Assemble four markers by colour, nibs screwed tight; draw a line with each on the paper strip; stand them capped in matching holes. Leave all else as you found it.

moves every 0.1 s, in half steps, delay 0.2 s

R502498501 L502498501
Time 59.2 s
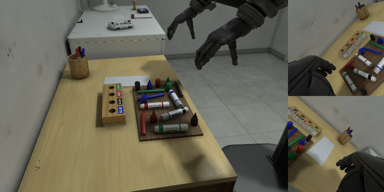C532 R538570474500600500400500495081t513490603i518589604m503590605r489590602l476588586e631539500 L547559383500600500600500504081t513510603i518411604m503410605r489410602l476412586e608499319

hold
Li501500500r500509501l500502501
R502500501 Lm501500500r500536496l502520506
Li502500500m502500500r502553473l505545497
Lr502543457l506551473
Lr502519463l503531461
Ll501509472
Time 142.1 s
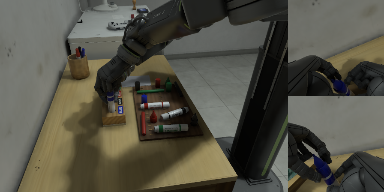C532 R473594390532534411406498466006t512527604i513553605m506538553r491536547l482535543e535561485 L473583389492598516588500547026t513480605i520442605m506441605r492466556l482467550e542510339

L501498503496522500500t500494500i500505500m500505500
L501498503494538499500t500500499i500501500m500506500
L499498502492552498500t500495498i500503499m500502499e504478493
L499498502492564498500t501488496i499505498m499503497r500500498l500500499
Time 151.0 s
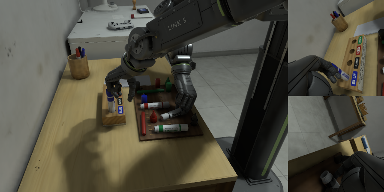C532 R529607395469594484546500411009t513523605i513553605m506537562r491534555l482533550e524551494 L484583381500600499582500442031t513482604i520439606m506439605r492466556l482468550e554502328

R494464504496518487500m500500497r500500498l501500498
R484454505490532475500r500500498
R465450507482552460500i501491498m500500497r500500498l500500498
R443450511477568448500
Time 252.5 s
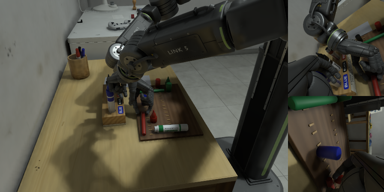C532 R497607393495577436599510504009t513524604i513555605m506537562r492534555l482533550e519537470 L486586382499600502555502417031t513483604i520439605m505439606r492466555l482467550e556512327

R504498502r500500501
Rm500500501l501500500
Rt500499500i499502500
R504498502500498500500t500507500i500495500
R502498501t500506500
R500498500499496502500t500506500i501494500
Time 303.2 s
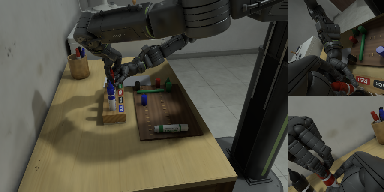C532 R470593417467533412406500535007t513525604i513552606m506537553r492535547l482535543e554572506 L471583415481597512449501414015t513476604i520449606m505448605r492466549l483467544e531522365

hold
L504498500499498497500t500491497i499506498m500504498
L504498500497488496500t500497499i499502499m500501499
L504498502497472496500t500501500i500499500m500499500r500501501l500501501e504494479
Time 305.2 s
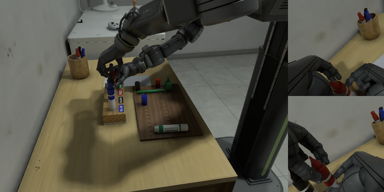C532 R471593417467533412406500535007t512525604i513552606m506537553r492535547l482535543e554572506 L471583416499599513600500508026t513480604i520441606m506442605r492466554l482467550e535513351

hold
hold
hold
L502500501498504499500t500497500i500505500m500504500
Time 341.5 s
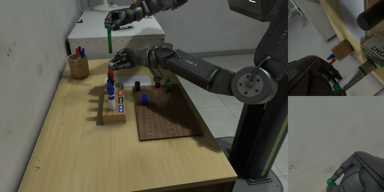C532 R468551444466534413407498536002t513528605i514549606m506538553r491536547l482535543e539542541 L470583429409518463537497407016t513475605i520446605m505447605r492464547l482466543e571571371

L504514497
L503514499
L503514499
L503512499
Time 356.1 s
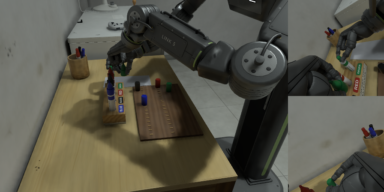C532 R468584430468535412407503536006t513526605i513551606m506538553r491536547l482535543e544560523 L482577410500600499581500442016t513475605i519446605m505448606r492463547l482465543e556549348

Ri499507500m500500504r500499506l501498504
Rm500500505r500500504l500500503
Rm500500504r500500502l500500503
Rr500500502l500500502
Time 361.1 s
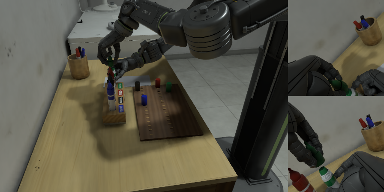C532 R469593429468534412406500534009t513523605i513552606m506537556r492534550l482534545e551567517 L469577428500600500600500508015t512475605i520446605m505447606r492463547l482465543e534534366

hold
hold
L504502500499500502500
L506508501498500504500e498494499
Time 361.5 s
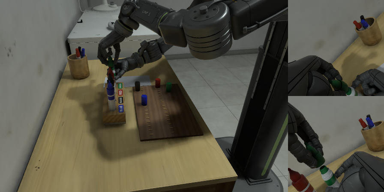C532 R469593429468534412406500534008t514524604i513553605m506537556r492535550l482534545e551567517 L469577428500600500600500508015t512475605i520446605m505447606r492463547l482465543e535534366

L506516501497500505500e499494497
L507518499499500506500e497492496
L505520498
L505516498
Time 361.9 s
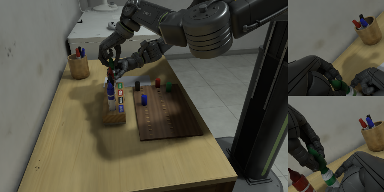C532 R469593429468534412406500534008t514524604i513553605m506537556r492535550l482534545e551567517 L469579428498600499600502508015t512475605i520446605m505447606r492463547l482465543e534533366

Rt500505499i501493499 L503512499
Lt503488497i499508498
hold
hold
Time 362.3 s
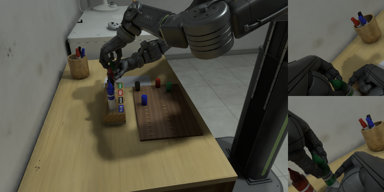C532 R469593429468534412406500534008t513524604i513553606m506537556r492535550l482534545e551567517 L469582428496600499600504508015t512474604i520446605m505448605r492463547l482465543e535533366

R501498498 L502500501496544500500t502487496i498508497
L502502501491588500500i498509497
L503500499488620501500e501458449
L503500499487630503500
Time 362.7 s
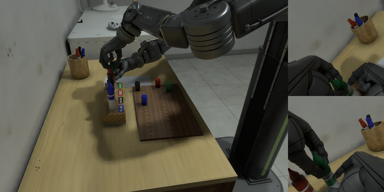C532 R469593429468534412406500534008t513524604i513553606m506537556r492535550l482534545e551567517 L469582428496600498600504503015t513474605i520446605m505448605r492463547l482465543e535533365

L503500499488630505500
L503500499492630507500
L503500499495628509500
L503500499496628512500
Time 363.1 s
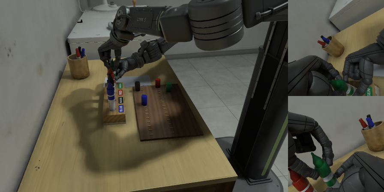C532 R469593429468534412406500534009t513523604i513552606m506537556r492535550l482534545e551567517 L470582428492599493570501429014t513474605i520446605m505448605r492463547l482465543e535526357

L503500499498630513500
L503500499501632512500
L503498499503634511500
Rt502507498 L504500500505632512500e460482630
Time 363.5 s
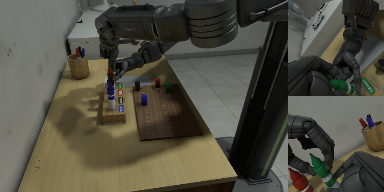C532 R469593429467534412406500534009t513523605i513552606m506537556r492535550l482534545e551567517 L469582428483599499504499400014t513474605i520446605m505448605r492463547l482465543e533526360

L506498501505600507500
Rt502508498 L504498500504558505500
Rl501500499 L504498500
Rr500501499
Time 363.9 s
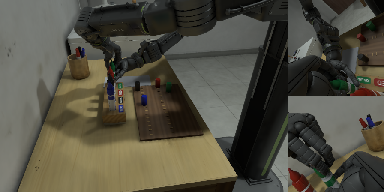C532 R469594429467534412406500534009t513523604i513552606m506537556r492535550l482534545e551567517 L469582428482597513440500420015t513474605i520446605m505448605r492463547l482465543e528525378

Ri501493498l500500499 Lt500487496
Rt501509498m500500499
Rt501512497i501490496r500500499 L504498500499496502500t500492498i499505499m500502499
Rt502514497i502488496m500500498l500500499 L504498500498486499500t501499500i500501500m500501500e499494479
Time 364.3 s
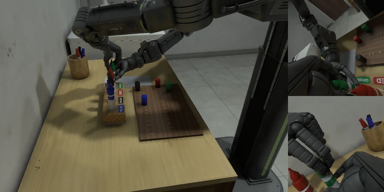C532 R469593429467534412406500534009t513523604i513552606m506537556r492535549l482534545e551567517 L469582428482597515435500424015t513474605i520446605m505448605r492463547l482465543e527524382

Rt502514496i502487496m500501498r500501498 L503498499497462496500t501501500i500499500m500499500
Rl500501499 L502500501494424490500t501502500i500499500m500499500
L502500501494392486500t501502500i500498500m500498500
L503498504497372483500t501502500i500497500m500498500e520484409
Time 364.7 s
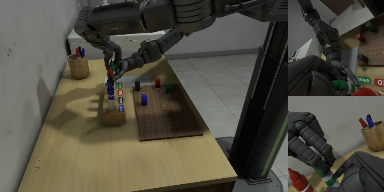C532 R469594429468534412406500534008t513524604i513552606m506538553r492536548l482534544e551568517 L469582428482598511446499416018t513476605i520445605m505447606r492463547l482465543e528523378

L503496504503366481500t500503500i500496500m500496499
L503496504506368483500i500498500
L501496503510374485500i500501500
L501496503514384487500t500501500i500501500r500500502l500501501e491430491
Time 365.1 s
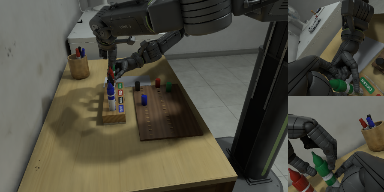C532 R469593429468534412406500534007t513525604i513552606m506538553r492536547l481535543e551567517 L469583428488599497506498400023t513478605i520442605m505444606r492463547l482465543e531521363

L502496501515390488500r500502505l500502504
L504496500514388489500r500503505l500501503
Rt501512497i502486495 L503498499518378491500r500502504l501501505
L499496497520368497500r500500503
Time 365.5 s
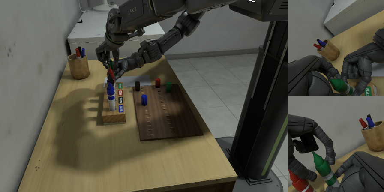C532 R469593429468534412406500534007t513525604i513552606m506538553r492536547l481535543e551567517 L469582428500600499574499433025t513480605i520442605m505442605r492465550l482466545e530510360

L499496497522362500500r500500502l501501502e498546526
L500496496519380503500t499500500r500500502l500500501
L501496498512422504500l500500501
Lr500500501
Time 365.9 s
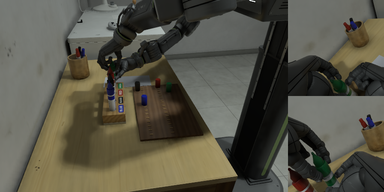C532 R469593429468534412406500534008t513524605i513552605m506538553r492536547l481535543e551567517 L469582428500599511600500502025t513480605i520442605m505442605r492466554l482467549e530514361

hold
hold
hold
L503500499500504500500t500497500i500502500m500502500
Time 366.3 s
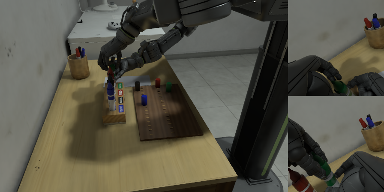C532 R469593429468534412406500534008t513524605i513551605m506538553r492536547l481535543e551567517 L469582428496599514597501526025t512480605i520442605m505442605r492466555l482467550e530517364

L503500499500508500500t500494500i500505500m500504500
L503500499498514499500i500505500m500504500
L503498499496526498500t500500499i500505500m500504500
L502498501491560500500i500506500m500504501e503478481
L501498503484596501500t500501500i500501500m500505501
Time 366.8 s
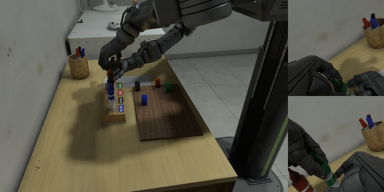C532 R469593429468534412406500534008t513524605i513552606m506538553r492536547l481535543e551567517 L469582428496599513598501522019t513477605i520446606m505445605r492466555l482467550e530517364

L502498501480622503500m500505500
L504500502481632506500t500497500i499503499m500501499
L504498502486628509500t500492498i499507498m500503497r500500499l500500499
L502496501489618512500t501488496i499510497m500506496r500500497l500500498
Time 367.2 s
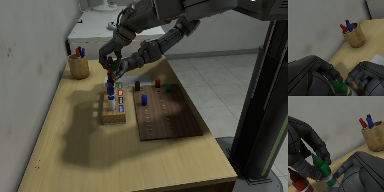C532 R469593429468534412406500534008t513524605i513551605m506538553r492536547l481535543e552567517 L469582429502600505597500476018t513479605i520447606m505449606r492466555l482467550e530513361

Rt502514496i502489496 L502496501493612514500t502488496i498510497m500507497
L504496500494616517500i498510497l501500498
L507496499495622518500r500500498l501499498
L507498499499630520500t501488497m499505498r500500498
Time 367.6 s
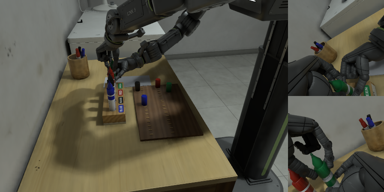C532 R469593429468534412406500534008t513524605i513551605m506538553r492536547l481535543e552567517 L469583428497600497557499418015t512476604i521448606m506449605r492466553l482467548e530511360

Rt501515495i502487496 L505498498502636519500r500500498l500500498
Rt501517494i502485495 L505498498505640521500
Rt501519493i503483493 L505498498509626518500r500500498l500500498
Rt501520493i503481492 L505498498507586513500
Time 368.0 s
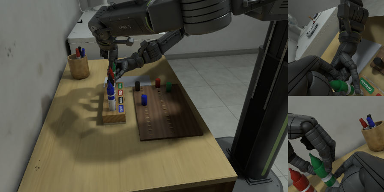C532 R469593429467534412406500534008t514524605i513551605m506538553r492536547l481535543e551567517 L469582428487599499498499400015t513476604i520448606m505450605r492466551l483466546e530521366

Rt501519493
Lt501489497r500499499l500499499
Lt501493499i498508498m500503499
L504498497
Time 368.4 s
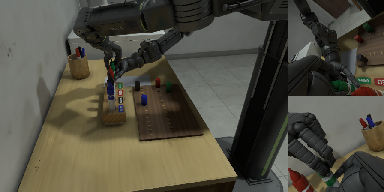C532 R469593429467534412406500534007t514525604i513551605m506538553r492536547l481535543e551567517 L469582429482597515437500423014t513476604i520448606m505450605r492466549l482466544e528523381

Lt501493498r499499499
L504498500498492499500t500497499i500503499m500501499r500500499
L504498500499480497500t500500499i501500500m500500499r500501500e500496473
L503498499496448494500t500501500i500499500m500499500
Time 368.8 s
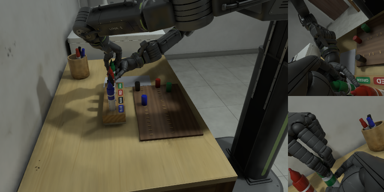C532 R469593429467534412406500534007t514525604i513551605m506538553r492536547l481535543e551567517 L469582429482597515436499424015t513477604i520448606m505450605r492465548l482465543e527523381

L502498501495410488500t500501500i500498500m500499500r500500501
L502498501495380484500t500502500i500498500m500498500
L504496502498366481500t500504500i500496499m500497499e517468414
L503496504505368482500t500502500m500497499
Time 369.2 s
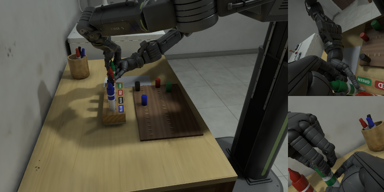C532 R469594429467534412406500535007t514525604i513551605m506538553r492536547l481535543e551568517 L469582429482598507457499410019t512478604i520446606m505447606r492466548l482465543e528522373

L503496504508374484500
Rt501517495i503483494 L503498504510382485500t500499500e493424487
Rt501511497i502488496 L502498501514388487500m500501500e493446496
Rt500508498i501491497 L504498500514392487500i500498500m500498500r500500502l500500501e500490496
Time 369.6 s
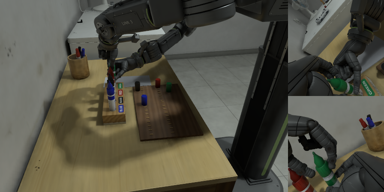C532 R469593429468534412406500534007t513525604i513551605m506538553r492536547l481535543e551567517 L469582428492600496531499405025t512480604i521442605m505443605r492466548l482465543e531515361

L503498499516386490500r500501502
L499496497519374494500i499499500r500501505l500501504
L499496497521366499500i499501500l500501503
L499496497521362502500e496546534
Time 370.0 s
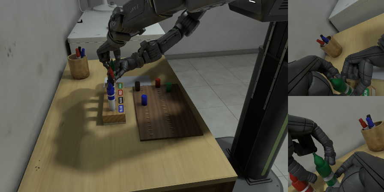C532 R469593429468534412406500534008t513525604i513552605m506538553r492536547l481535543e551567517 L470583429502600500582498443026t512480604i521441605m505442605r492466550l482465544e530510359

L501496498516392504500i500501500r500500502l500500501e492526537
L501496498510436503500l501501503
hold
Ll500500501
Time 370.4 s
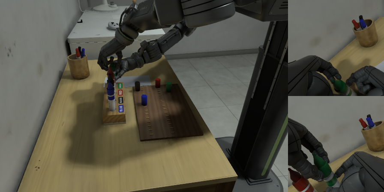C532 R469593429468534412406500534008t513525604i513552605m506538553r492536547l481535543e551567517 L469582428498599512599500514026t512480604i520441605m505441605r492467554l482466547e530517363

Ll500500501
hold
Lt500497500i500504500m500503500
L503500499498502499500t500496500i500505500m500504500
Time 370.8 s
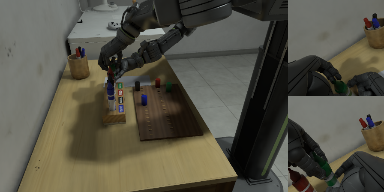C532 R469593429468534412406500534008t513525604i513552605m506538553r492536547l481535543e551567517 L469582428496599514597500525026t512480604i520442605m505441605r492467555l482467549e530518364

L503500499498508499500i500505500m500504500
L503498499498516499500t500501500i500505500m500504500
L502498501496532500500i500502500m500504500
L501498503489568499500i500500499m500504500e501474480
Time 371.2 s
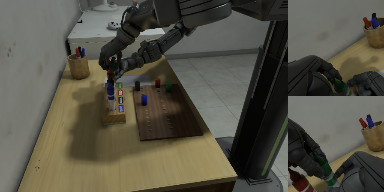C532 R469593429468534412406500534008t513525604i513552605m506538553r492536547l481535543e551567517 L469582428496599513597500524019t512477604i520446605m505445605r492467555l482467550e530517364

L501500503484604501500m500504500
L502500501482626504500i500501500m501500500
L504498502483632507500t501494499i500504499m500501499l500500499
L504498502486624511500t501489498i499507499m500504498r500499498l500500498
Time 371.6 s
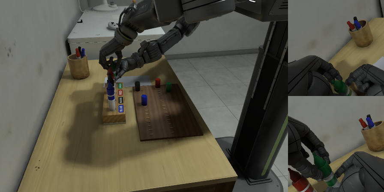C532 R469594429467534412406500534008t513524604i513552605m506538553r492536547l481535543e551567517 L469582429501600508600500490018t512479604i520446605m505449605r492467555l482467550e530514361

Rt502509498i501492498 L504496502489614512500t501487497i499509498m500506498r500500497
L504496502493612514500m500506497l501500498
L504498500494618517500t501490497r500500498l501500498
L504498500495626518500r500500498e502566530
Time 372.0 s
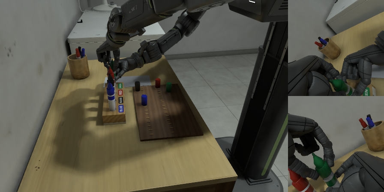C532 R469593429468534412406500534008t513524604i513551605m506538553r492536547l481535543e551568517 L469582429499600498567499426015t513475604i520446606m505449605r492466553l482467549e530510360

L507500499499632520500m500505498r500500498l500500498
L507500499503636520500r500500498l500500498
L505500498508638520500
L505500498510618516500i498508497r499499498l500499498
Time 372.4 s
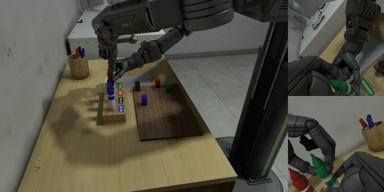C532 R469593429467534412406500534008t514524605i513551606m506538553r492536547l481535543e551567517 L469582428488599498504499400014t513475604i521447606m505450604r492467551l483467546e530520363

L505498498506576510500
Rt501511497i502491497 L507498499502536505500
hold
Rt500512497i501490497 Lm500504498r500499499l500499499
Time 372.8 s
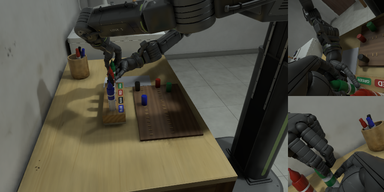C532 R469594429467534412406500534008t514524605i513551606m506538553r492536547l481535543e551568517 L469583429482597514440501420014t513475604i520447605m505450605r492466548l482466544e528523379

Rt501513496i501489496 L503498499
hold
hold
Rt501514496 L503498499500488500500t501491498i499506499m500503499r500499500
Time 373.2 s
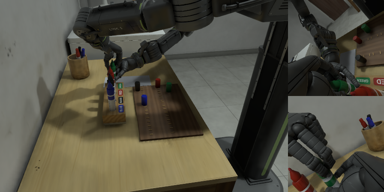C532 R469593429468534412406500534008t513524605i513551605m506538553r492536547l481535543e551568517 L469583429482597515436500423014t512476604i520447605m505450605r492465548l482465543e527523381

Rt501516495i502487495 L503498499499472497500t500497499i500502499m500501499e504496466
Rt501518494i502485494 L502498501495436493500t500501500i500500499m500499500r500501500
L502498501493400487500i500499500r500501500
Rt502519494i503483494 L504498502496374482500t501502500i500498500m500499499e521480403
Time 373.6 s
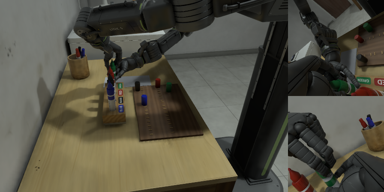C532 R469593429468534412406500534008t513524604i513551605m506538553r492536547l481535543e551567517 L469583429482597514438500421015t512475604i520447605m505449605r492465547l482465543e528523379

Rt502519493i503482493 L504496502500366482500t501503500i500498500m500499499
R504498502 L501496503506370483500i500497500m500498499
Rt502518494i504481492 L501496503510376485500t500501500e498430470
L501496503512384486500t500499500
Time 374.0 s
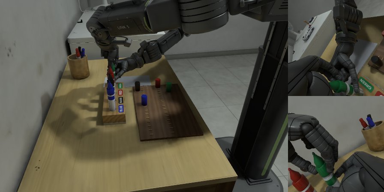C532 R469593429468534412406500534007t513526604i513552605m506538553r492536547l481535543e551567517 L469583429487599498500498400020t513478604i521445605m506445605r492465547l482465543e530520364

Rt501512496i502486495 L502496501514390487500t500499500e495456497
Rt499511497 L503498499513392488500t500500501i499499500m500497501r500500502l500502502
Rt500513496i498485495 L501498498516382490500r500501505l500502504
Rt500512497i499488496 L499496497519372494500t500501500r500501504l501501504
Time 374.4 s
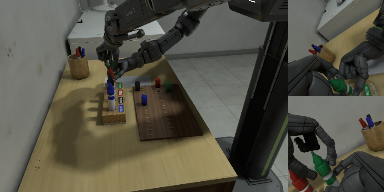C532 R469594429468534412406500534006t515526604i518551606m506538553r492536547l481535543e551567517 L469583429496600497558499419023t513479604i521443605m506444604r492465547l482465543e530508361

Rt501508498i500492498 L499496497521364499500t500501500
L501496498521368504500r500500502
Ri501491497 L503496499515404506500l500500501
L503498499r500500502l500500501
